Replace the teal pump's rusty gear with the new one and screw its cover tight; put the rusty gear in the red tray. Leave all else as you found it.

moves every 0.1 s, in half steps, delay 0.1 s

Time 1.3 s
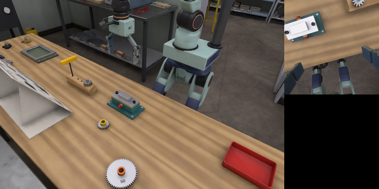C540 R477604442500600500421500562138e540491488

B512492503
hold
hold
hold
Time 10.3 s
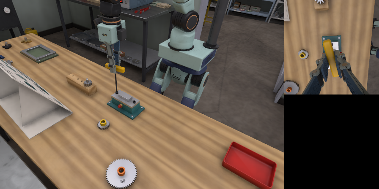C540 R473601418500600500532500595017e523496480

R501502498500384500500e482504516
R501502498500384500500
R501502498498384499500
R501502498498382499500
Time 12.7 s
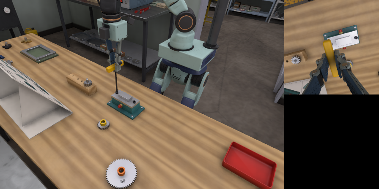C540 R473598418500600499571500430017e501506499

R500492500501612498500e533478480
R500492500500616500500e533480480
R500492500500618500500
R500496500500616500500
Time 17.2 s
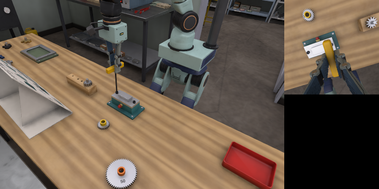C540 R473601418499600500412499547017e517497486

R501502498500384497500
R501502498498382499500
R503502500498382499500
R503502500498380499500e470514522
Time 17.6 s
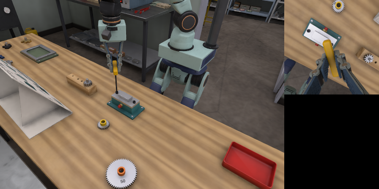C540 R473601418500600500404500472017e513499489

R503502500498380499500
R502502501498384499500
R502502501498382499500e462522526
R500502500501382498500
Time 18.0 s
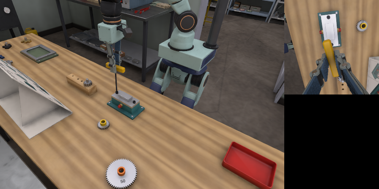C540 R473601418499600500472500404017e506502495

R500504500500382497500
R500504500498384499500
R500504500498386499500
R501504498498404499500e461534520
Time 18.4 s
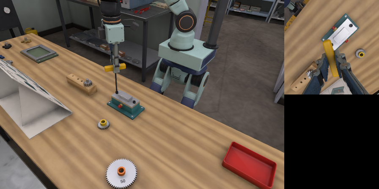C540 R473601418499600500558501418017e498508499

R501502498500430497500
R501494498498466499500
R501486498498502499500
R501480498498542499500
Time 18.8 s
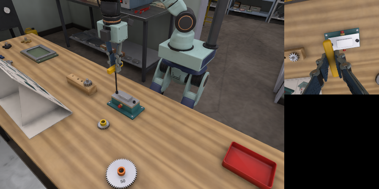C540 R473601418499600500586501449017e494511501

R500484500498572499500
R499490502500596500500
R500492500501612498500
R501492498501614498500
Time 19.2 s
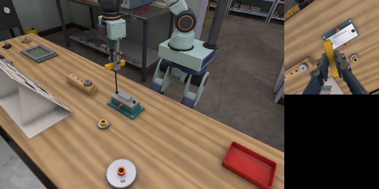C540 R473597418500600499551500414017e500506499

R500492500500616500500e536476480
R500494500500616500500e532480482
R500498500500618500500
R500500500500618500500
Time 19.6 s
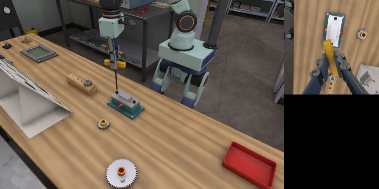C540 R473596418500600499455500410017e510500494

R500500500501616498500
R500498500501618498500
R498498499500618500500
R500498500500616500500e517494488
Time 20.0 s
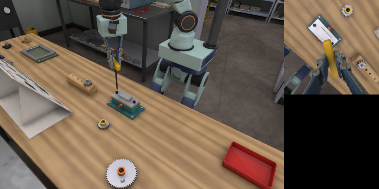C540 R473596418500600500402500479017e516497489

R500500500500616500500
R497500500500616500500
R500500500500616500500
R500500500500618500500
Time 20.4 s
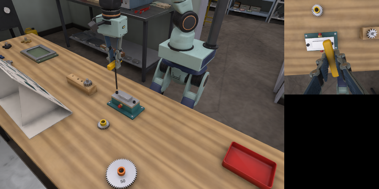C540 R473596418500600500415500553017e519496487

R500500500498616499500
R500500500498618499500
R499500502500618500500
R500498500500616500500e508498493
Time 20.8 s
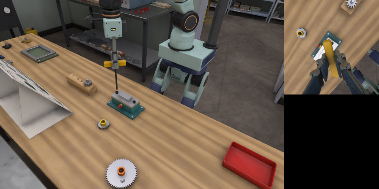C540 R473596418500600499488501599017e523495484

R500498500500618500500
R499500502500620500500
R500500500498612499500
R500500500498580499500
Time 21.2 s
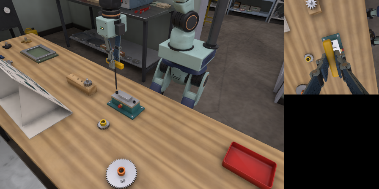C540 R473596418500600500570500571017e525495481

R499500502500546500500
R500500500500518500500
R502498501500506500500
hold
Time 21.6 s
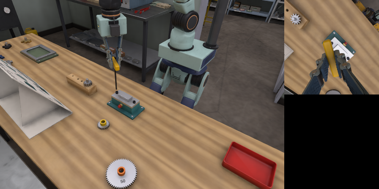C540 R473596418500600499593500537017e527495481

R500500500
R500502500
R500512500500496500500
R500524503
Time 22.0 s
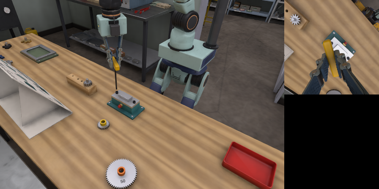C540 R473596418500600499593500537017e526495481

R500526503
R499520502500494500500
R500510500500474500500
R500504497500448500500
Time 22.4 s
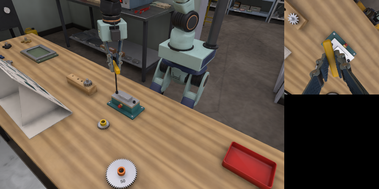C540 R473601418500600499590500543017e525495480

R500504497500422500500
R500504497500400500500
R500504497500392500500e482504514
R501504496500388500500
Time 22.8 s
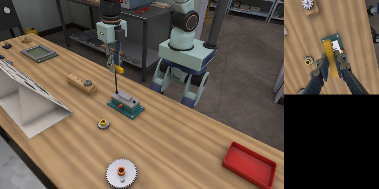C540 R473601418500600500549500587017e522496481

R501504498498388499500
R501504498498388499500
R501504498500390500500
R501504498500392500500e479506517
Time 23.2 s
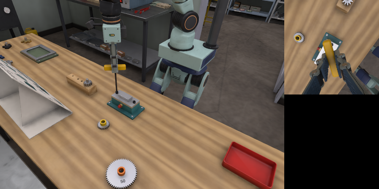C540 R473601418500600500468500595017e519497484

R501504498498390499500
R501504498498390499500
R503504500500388500500
R503504500500390500500
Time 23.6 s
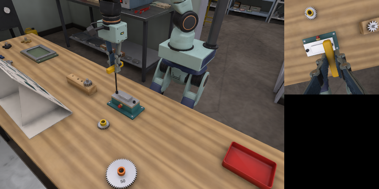C540 R473601418500600500413500550017e516498487

R501504498498390499500e472510519
R501504498500390497500
R501504498501390498500
R503504500498388499500
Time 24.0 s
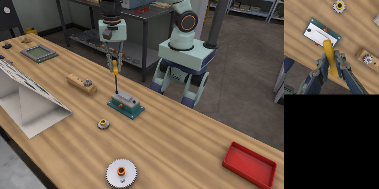C540 R473601418500600500405500470017e512499490

R502504501498388499500e467518525
R502504501498392499500
R500504500498392499500
R500504500498390499500
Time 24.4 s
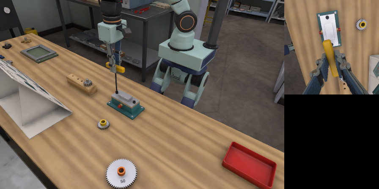C540 R473601418499600500467500406017e504503496

R500504500498388499500e457530525
R501504498498390499500
R501504498498388499500
R501504498498392499500
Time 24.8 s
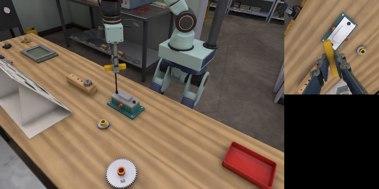C540 R473600418499600500538500408017e498508499

R500504500498412499500
R500502500498432499500
R501494498
R501486498498502499500
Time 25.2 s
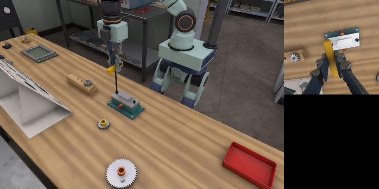C540 R473600418499600500589500454017e492513503

R501480498498542499500e512488497
R501484498500572500500
R500490500501596498500
R500492500501610498500
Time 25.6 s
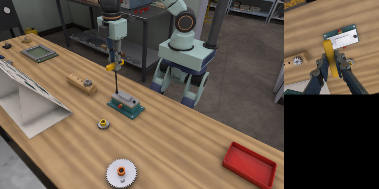C540 R473597418500600499571500430017e495511502

R499492502500614500500
R500492500500618500500
R501494498500618500500e536476480
R498498499500618500500
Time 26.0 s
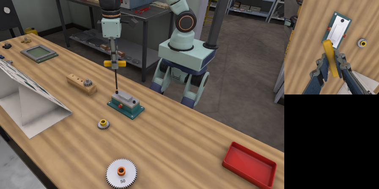C540 R473596418500600499494499400017e504503497

R497500500500616500500
R500498500501618498500
R501498498501616498500
R500500500500616500500
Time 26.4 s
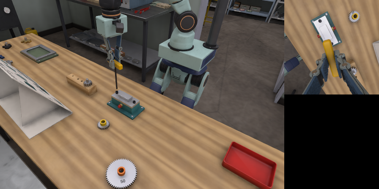C540 R473596418500600500412500452017e513498491

R500500500500618500500e521490486
R500500500500618500500
R497500500500616500500
R500500500500618500500
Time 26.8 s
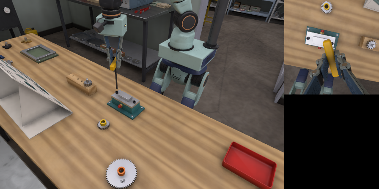C540 R473596418500600500404500527017e517497489

R500498500500616500500
R500500500498618499500
R499500502498618499500e512498491
R499500502501616498500
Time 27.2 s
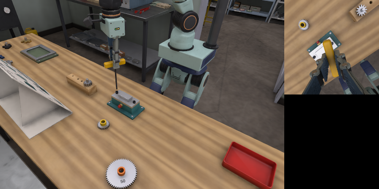C540 R473596418500600499471501596017e522495485

R500498500501618498500
R501498498500620500500
R502500501500618500500
R499500502500610500500
